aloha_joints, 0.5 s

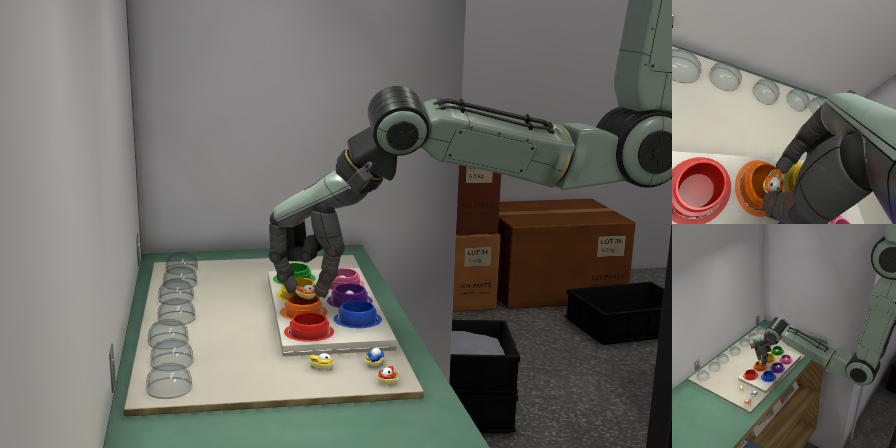R joints 10 -2 105 -22 -74 36, 540 -136 66, -1 -1 -100, 71 -71 0, 13, tips 19 32 149, 21 76 150, 8 53 85, -13 49 76. Torso joints 796. Base. Camera 906 919 464, -35 -90 -27, -93 36 1
[0.170, -0.030, 1.839, -0.377, -1.283, 0.625, 0.11, 0.019, 0.032, 0.149, 0.021, 0.076, 0.150, 0.008, 0.053, 0.085, -0.013, 0.049, 0.076, 0.796, 0.000, 0.000, 0.000]

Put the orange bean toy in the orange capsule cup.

[0.158, -0.027, 1.814, -0.380, -1.265, 0.648, 0.00, 0.020, 0.037, 0.148, 0.021, 0.073, 0.150, 0.008, 0.053, 0.085, -0.013, 0.049, 0.076, 0.796, 0.000, 0.000, 0.000]
